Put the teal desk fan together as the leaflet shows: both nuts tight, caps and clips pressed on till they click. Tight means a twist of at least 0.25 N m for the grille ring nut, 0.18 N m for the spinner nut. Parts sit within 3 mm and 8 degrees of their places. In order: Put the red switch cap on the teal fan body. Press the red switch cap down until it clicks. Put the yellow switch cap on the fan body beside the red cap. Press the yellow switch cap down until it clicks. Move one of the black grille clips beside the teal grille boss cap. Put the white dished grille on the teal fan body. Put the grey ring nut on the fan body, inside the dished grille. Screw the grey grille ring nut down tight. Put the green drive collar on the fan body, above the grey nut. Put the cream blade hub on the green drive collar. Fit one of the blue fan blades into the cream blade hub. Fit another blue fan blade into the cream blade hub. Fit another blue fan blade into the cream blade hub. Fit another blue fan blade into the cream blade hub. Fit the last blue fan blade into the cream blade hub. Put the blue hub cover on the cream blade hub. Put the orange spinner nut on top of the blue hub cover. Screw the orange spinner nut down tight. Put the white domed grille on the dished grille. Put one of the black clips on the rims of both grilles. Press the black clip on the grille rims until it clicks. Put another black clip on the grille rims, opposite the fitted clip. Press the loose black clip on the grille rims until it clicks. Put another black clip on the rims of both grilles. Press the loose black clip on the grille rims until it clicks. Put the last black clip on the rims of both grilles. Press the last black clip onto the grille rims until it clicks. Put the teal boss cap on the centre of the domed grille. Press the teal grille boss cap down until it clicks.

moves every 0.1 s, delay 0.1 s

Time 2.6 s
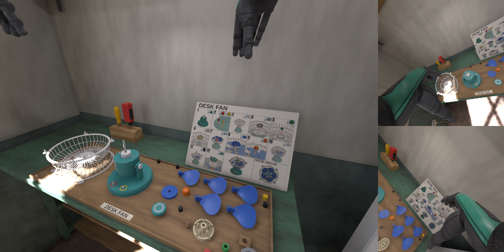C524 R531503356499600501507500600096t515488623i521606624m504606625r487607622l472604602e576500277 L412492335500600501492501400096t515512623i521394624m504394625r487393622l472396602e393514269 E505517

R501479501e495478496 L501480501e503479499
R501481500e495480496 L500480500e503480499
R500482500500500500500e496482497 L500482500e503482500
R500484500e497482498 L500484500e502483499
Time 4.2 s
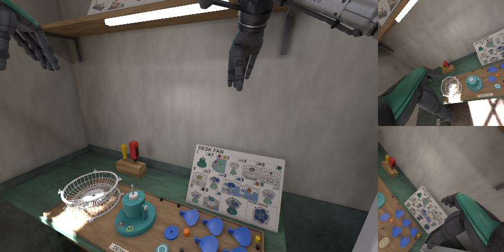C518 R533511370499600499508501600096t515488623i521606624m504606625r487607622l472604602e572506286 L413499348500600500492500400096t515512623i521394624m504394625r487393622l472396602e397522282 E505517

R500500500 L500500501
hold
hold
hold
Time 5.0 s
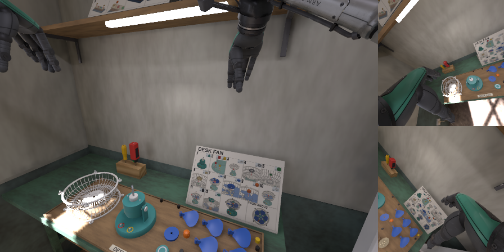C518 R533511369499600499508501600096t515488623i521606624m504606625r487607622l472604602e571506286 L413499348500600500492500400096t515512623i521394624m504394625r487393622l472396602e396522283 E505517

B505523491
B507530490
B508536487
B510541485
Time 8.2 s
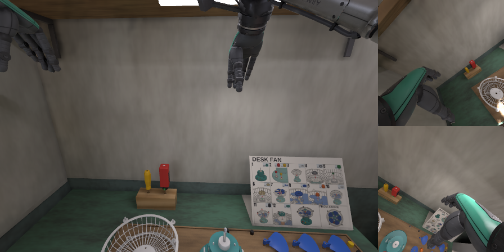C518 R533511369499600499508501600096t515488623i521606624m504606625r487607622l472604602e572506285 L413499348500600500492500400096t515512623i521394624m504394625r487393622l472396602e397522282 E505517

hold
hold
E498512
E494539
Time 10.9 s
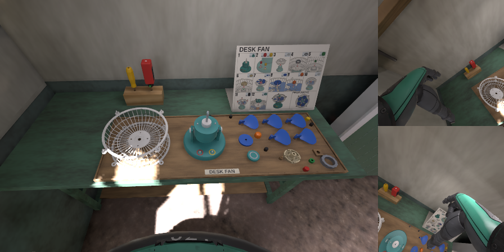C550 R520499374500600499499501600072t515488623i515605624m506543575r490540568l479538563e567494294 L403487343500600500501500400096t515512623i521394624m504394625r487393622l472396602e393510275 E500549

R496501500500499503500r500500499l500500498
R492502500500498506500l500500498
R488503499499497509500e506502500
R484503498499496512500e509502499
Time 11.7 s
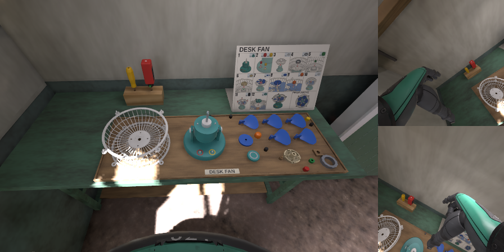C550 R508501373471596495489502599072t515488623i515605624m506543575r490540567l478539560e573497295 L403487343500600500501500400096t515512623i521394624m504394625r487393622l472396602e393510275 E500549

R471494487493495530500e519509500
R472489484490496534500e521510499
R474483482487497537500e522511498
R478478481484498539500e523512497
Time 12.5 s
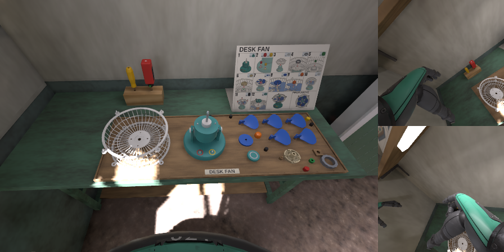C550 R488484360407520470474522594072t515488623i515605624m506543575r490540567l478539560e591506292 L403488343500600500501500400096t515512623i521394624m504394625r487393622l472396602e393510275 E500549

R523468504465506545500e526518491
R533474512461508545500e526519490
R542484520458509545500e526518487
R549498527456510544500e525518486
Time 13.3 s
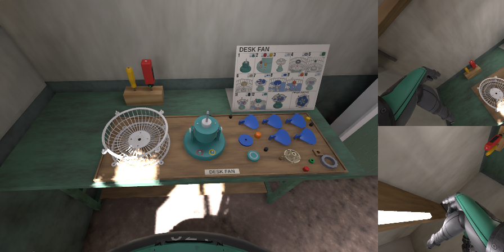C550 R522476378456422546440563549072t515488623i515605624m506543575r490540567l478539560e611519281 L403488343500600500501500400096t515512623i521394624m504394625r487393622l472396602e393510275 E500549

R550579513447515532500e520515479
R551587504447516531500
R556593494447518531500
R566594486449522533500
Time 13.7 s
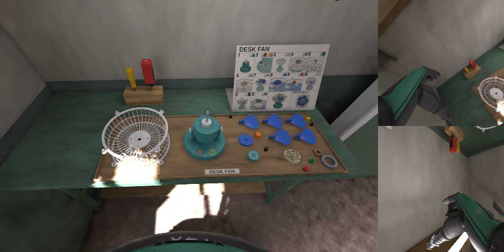C550 R544511384499467595419555519072t515488623i515605624m506543575r490540567l478539560e619525272 L403487343500600500501500400096t515512623i521394624m504394625r487393622l472396602e393510275 E500549

R575590477451526535500
R579584469453530537500
R575575461457531537500
R566564454461531535500
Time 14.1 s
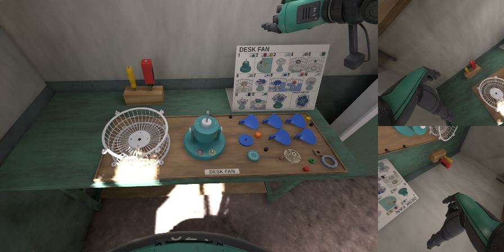C550 R576550373532542585406523524072t515488623i515605624m506543575r490540567l478539560e627532256 L403487343500600500501500400096t515512623i521394624m504394625r487393622l472396602e393510275 E500549

R554553450465530533500
R542543449468528530500
R533534451472525526500
R526525456476522523500
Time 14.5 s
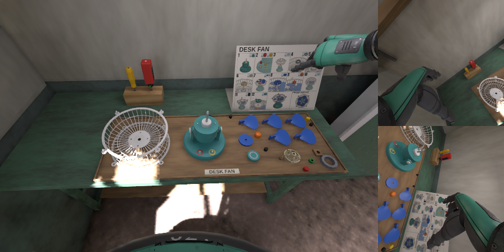C550 R596573351527588539416501555072t515488623i515605624m506543575r490540567l478539560e630534241 L403487343500600500501500400096t515512623i521394624m504394625r487393622l472396602e393510275 E500549

R520519461480519520500
R515513467483516517500
R511509473486513513500
R507505480490510510500
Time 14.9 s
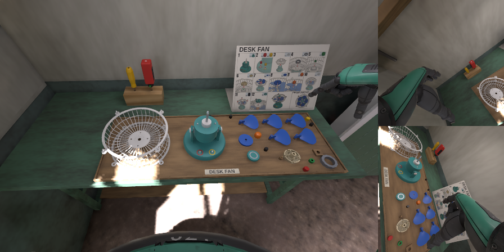C550 R603581334508599509433499574072t515488623i515605624m506543575r490540567l478539560e631535232 L403487343500600500501500400096t515512623i521394624m504394625r487393622l472396602e393510275 E500549

R504502487493507507500
R502501494
hold
hold
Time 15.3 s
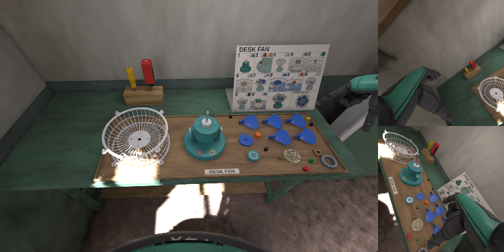C550 R604582329500600500439500580072t515488623i515605624m506543575r490540567l478539560e631535229 L403487343500600500501500400096t515512623i521394624m504394625r487393622l472396602e393510275 E500549

R500500500
hold
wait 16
R501512498499494501500t500502501i500494502
R503527496498487502500t500507502i500487502
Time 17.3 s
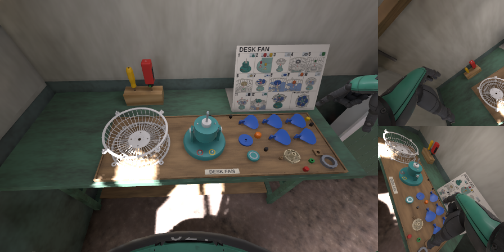C550 R604582329500600500439500579072t515488623i515605624m506543575r490540567l478539560e631535230 L403487343500600500501500400096t515512623i521394624m504394625r487393622l472396602e393510275 E500549

R505542494496480504500t500512501i500484501
R505549493496475504500t500513501i500488500
R505554492495473504500i500490500
R505555492495473503500t500505499i500489500
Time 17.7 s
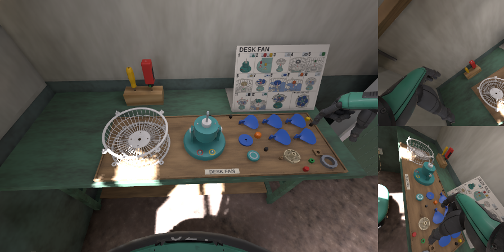C550 R606600326496600494418500558050t515501626i515588625m506543575r490540567l478539560e631536239 L403487343500600500501500400096t515512623i521394624m504394625r487393622l472396602e393510275 E500549

R505555492495473503500t500504499i500489500
R505554492495473502500t500509500i500489500
R505553492495473501500t500510500i500489500
R504550493495474501500t500510500i500494500
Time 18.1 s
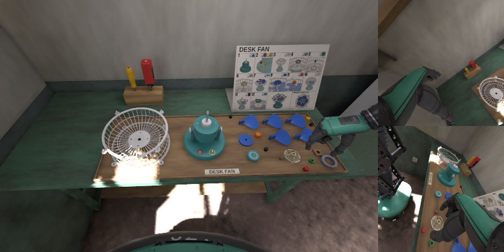C550 R608622323496599485403500523035t515509625i515575626m506543575r490540567l478539560e627542256 L403487343500600500501500400096t515512623i521394624m504394625r487393622l472396602e393510275 E500549

R503541494496479500500t500509500i500495500
R502530496497485500500t500510500
R501516498499492499500t500503500
R500505499t501508498i501490497m500500498r500501498l501500499
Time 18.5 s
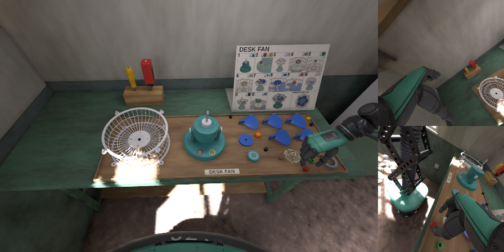C550 R609638320500598479400499496021t515520625i515569626m506543575r490540567l478539560e621549266 L403488343500600500501500400096t515512623i521394624m504394625r487393622l472396602e393510275 E500549

Rt500502500i500499500m501500500r500500499l501500500
R500499499500500500500t500504499i500497499
Rt500510498i500493498m500500498r500500498l500501498
R501501501t500501500i500501500m500501500r500500501l500501500
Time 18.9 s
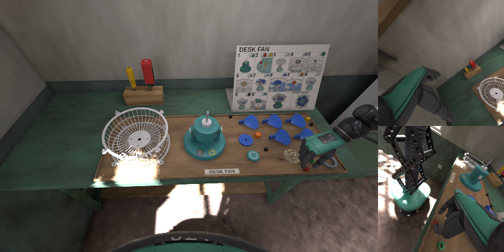C550 R609638320501598479400500495015t515524624i516565625m507543574r490540566l479539559e621549267 L403487343500600500501500400096t515512623i521394624m504394625r487393622l472396602e393510275 E500549

R504507502i499505501r500500501l500500501
R507513503t499498501i499503502
R506516502t500503501i500498501e492508512
R503515501t500505500i500496500
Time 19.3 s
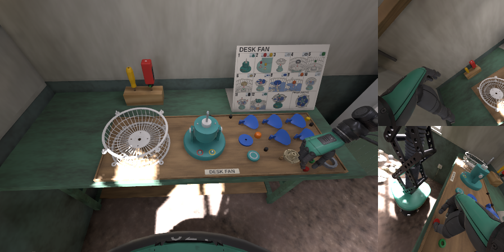C550 R611642321501598479400500495014t515526624i515566626m507544574r490540566l479539560e619551270 L403487343500600500501500400096t515512623i521394624m504394625r487393622l472396602e393510275 E500549

R501510501t500506500i501494500
Rt500505500i501494500
Rt499504500
Rt499503499i500497499l500500499
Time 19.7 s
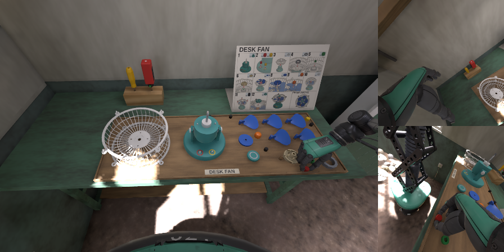C550 R612645321501598479400500495007t516531625i516561626m507544574r490540566l479539560e618553271 L403488343500600500501500400096t515512623i521394624m504394625r487393622l472396602e393510275 E500549

Rt500506498i501494498m500500497r500500497l500500498
Ri500495498l501500497
R500499500t500508498i501493498m500500497r500500497
R499491500500503500500m500500497r500500497l501500497
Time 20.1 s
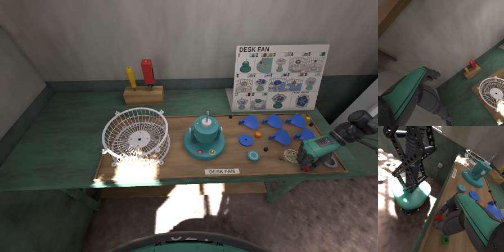C550 R612645321501598479400500495006t516531624i516560626m507544571r490540564l479539558e618553271 L403488343500600500501500400096t515512623i521394624m504394625r487393622l472396602e393510275 E500549

R496483500500508500500t500507499i501494499m500500497r500500497
R487481500500515500500t500506499m500500497r500501498l500501498
R478484500500522500500
R471487501500527500500
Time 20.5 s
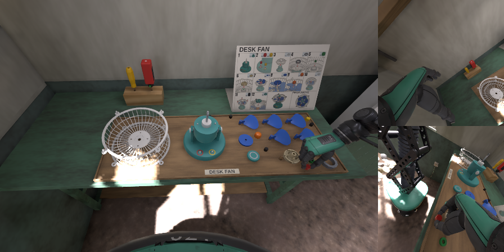C550 R608640321498598479400500510006t515532625i516560626m507544568r490540561l479540555e623548263 L403488343500600500501500400096t515512623i521394624m504394625r487393622l472396602e393510275 E500549

R467490501500530501500t501506498
R465492502500531501500
R465494502500531500500
R465495502501531500500
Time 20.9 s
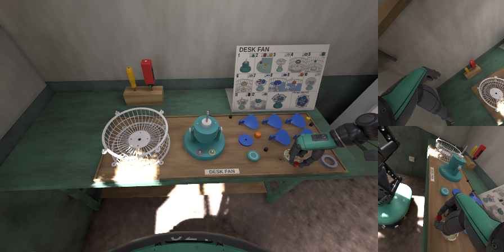C550 R595636322490598481413501549006t515532624i516560626m507544568r490541561l479540555e628543252 L403488343500600500501500400096t515512623i521394624m504394625r487393622l472396602e393510275 E500549

R465496501501531500500t501507499i501493498r499501499
R468497501500528500500m500500499l500500499
R472497502500524500500
R475497502501521500500t501507498r500501499
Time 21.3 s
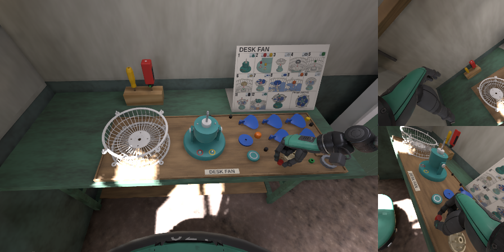C549 R581634323484598487440501580006t516532625i516560626m507544567r490541560l479540554e629541247 L403488343500600500501500400096t515512623i521394624m504394625r487393622l472396602e393510276 E500549

R478497502501520500500
R479498502500518501500
R480498501500518501500
R479498501500519500500t501506499
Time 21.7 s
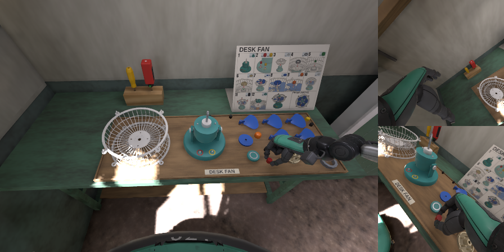C550 R572634324481598492463501593005t516532625i516560626m507544567r490542559l479540554e629542247 L403488343500600500501500400096t515512623i521394624m504394625r487393622l472396602e393510275 E500549

R477498503501521500500t501505499i500494498
R475498504501522500500m500500501r500499501l500500501
R471498504501525500500t501506498
R467498505500528500500t501507498i501494498
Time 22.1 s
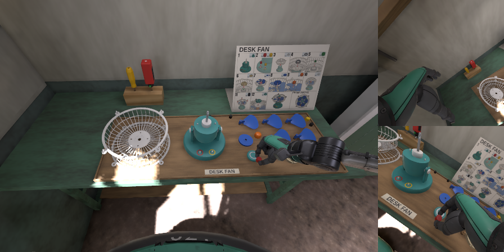C550 R562633325479598498491500600006t516531625i515560626m507544567r490541560l478540554e628545252 L403488343500600500501500400096t515512623i521394624m504394625r487393622l472396602e393510275 E500549

R464497505501531500500t501508498i501493498
R464498505501532500500t500507498m500500499r500501499l501500499
R464499505500532500500
R463500505499531500500
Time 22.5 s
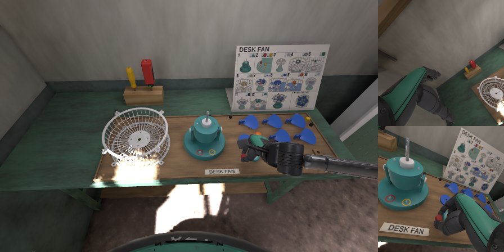C550 R548632327480598507533500594006t516532624i515560626m507544567r490542560l479540554e619557267 L403488343500600500501500400096t515512623i521394624m504394625r487393622l472396602e393510275 E500549

R463500506499531500500
R463502506500531499500e449530543
R463503506500531499500e444526540
R463503506499531499500e440525532
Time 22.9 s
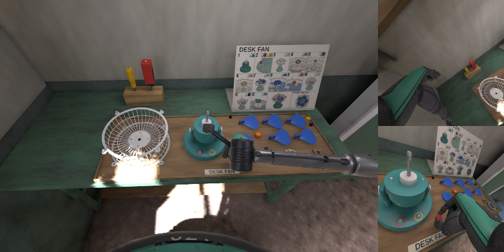C550 R533633329484598515570500572006t516532624i515560626m507544567r490542559l479540554e599569283 L403487343500600500501500400096t515512623i521394624m504394625r487393622l472396602e393510275 E500549

R464503506499531500500e439525523
R465504505499530500500e440522516
R470504504500525500500
R476503503500519500500e459506509
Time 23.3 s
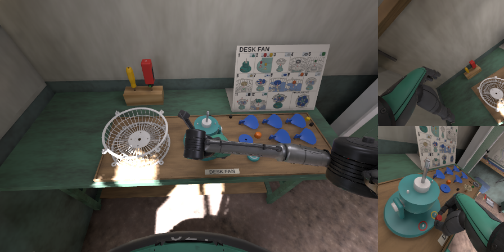C550 R519634332492598519593501536006t516532624i515560626m507544567r490542559l479540554e576578290 L403487343500600500501500400096t515512623i521394624m504394625r487393622l472396602e393510275 E500549

R486502502500512499500e476498508
hold
Rt501506499i501494498l500501500
Rt501505499
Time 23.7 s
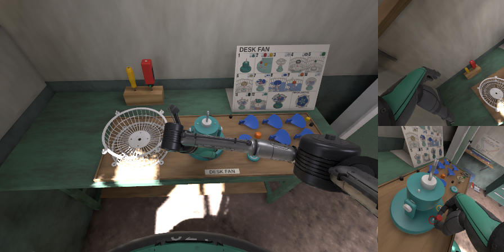C550 R514635332496598520598499522006t516532624i515560626m507544567r490542559l479540554e570578292 L403488343500600500501500400096t515512623i521394624m504394625r487393622l472396602e393510275 E500549

Rl500500501
R499501501m500499501r500499501
R498502503
R498503504501500499500
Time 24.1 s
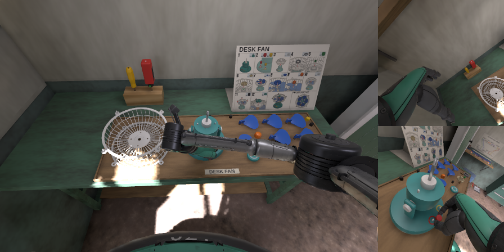C550 R514635333496598520598500522006t516531625i516560626m507544567r490541560l478540554e569578292 L403487343500600500501500400096t515512623i521394624m504394625r487393622l472396602e393510275 E500549

R498503504501501498500
R498504503
R498505502
R500506501
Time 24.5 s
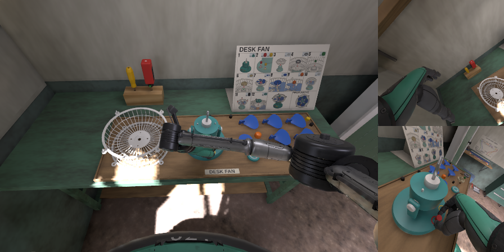C550 R513637334498598521598498521006t516531625i516560626m507544568r490541560l478540555e567578292 L403487343500600500501500400096t515512623i521394624m504394625r487393622l472396602e393510275 E500549

R500505501
hold
R500501500
hold
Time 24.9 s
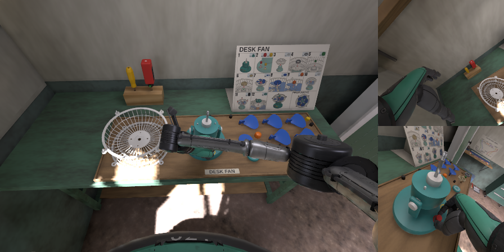C550 R513639335498598521598498521006t516531625i516560626m507544568r490541560l478540555e566578292 L403487343500600500501500400096t515512623i521394624m504394625r487393622l472396602e393510275 E500549

hold
Rt500505499i501496499
Rt500502500i500499500
Rt500499500i500501500
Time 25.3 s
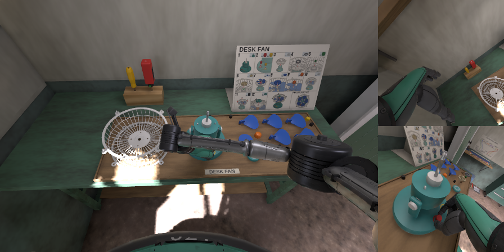C550 R513639335498598521598498521006t516531625i516560626m507544568r490541560l478540555e566578292 L403487343500600500501500400096t515512623i521394624m504394625r487393622l472396602e393510275 E500549

Rt500499500i500501500
Rt500498500i500502500
Rt500497500i499502500
Rt500497500i499503500
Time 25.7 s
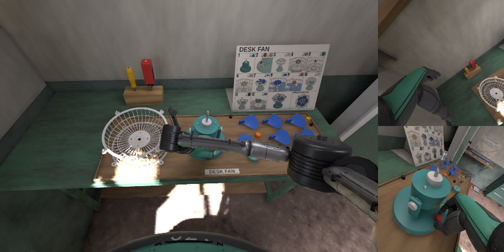C550 R513639335498598521598498521009t516529625i516562626m507544568r490541560l478540555e566578292 L403487343500600500501500400096t515512623i521394624m504394625r487393622l472396602e393510275 E500549

Rt500499500i500504500m500500502r500500502l500500502
Ri500503500r500499503
Rt499501500m499501503r500499504
R500499500m499500502l500500502
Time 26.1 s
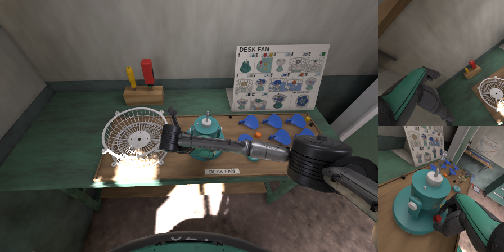C550 R513639335498598521598498521012t516527625i515565626m507544570r490540563l478540556e566578292 L403487343500600500501500400096t515512623i521394624m504394625r487393622l472396602e393510275 E500549

R500496500m500500502r500500502
R500492500m500500502r500500502
R500491499500500501500m500500502l501500501
R500492499t500505499i500495499m500500502l501499502
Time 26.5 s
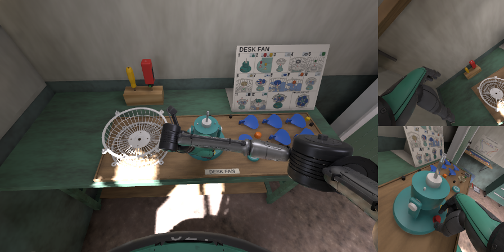C550 R513637335497598521598498521012t515528625i515566626m506544572r490540566l478540558e567578292 L403487343500600500501500400096t515512623i521394624m504394625r487393622l472396602e393510275 E500549

R500495500500500501500t500507500i500493500m500500502
R500498500500500501500
R500500500t500505500i501495500
R500501500500500501500t500506500i501493500
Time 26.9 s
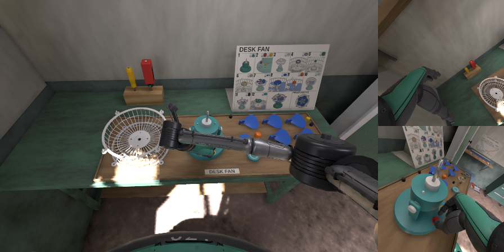C550 R513635335496598521598499521003t515534625i516560626m506544574r490540566l479539560e568578292 L403487343500600500501500400096t515512623i521394624m504394625r487393622l472396602e393510275 E500549

R500501500t500506500i501494500
R500501500t500505499i501493499
R500503500
R500504500t500507498i501492498m500500499r500500499l500500499
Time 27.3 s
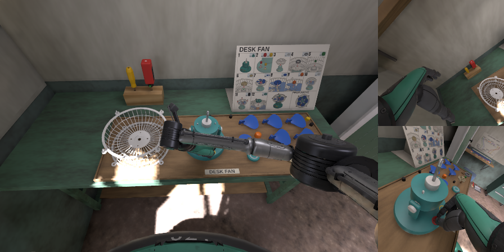C550 R513636335495598521598500521000t515540625i517553626m506544574r490540566l479539560e568578292 L403487343500600500501500400096t515512623i521394624m504394625r487393622l472396602e393510275 E500549

R500505499t501512496i502487495m500500497r500500497l500500497
R500505499t501510497i502490496
R500506499t501508497i501492497m500500497r500500497
R500507500m500500497r500501498l500501498
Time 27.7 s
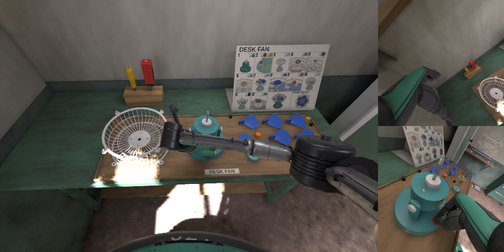C549 R513637335495598522598500521000t515540624i517552626m506544572r490540564l479539557e568578292 L403487343500600500501500400096t515512623i521394624m504394625r487393622l472396602e393510276 E500549

hold
Rr500501498
hold
hold
R500496500r500500501
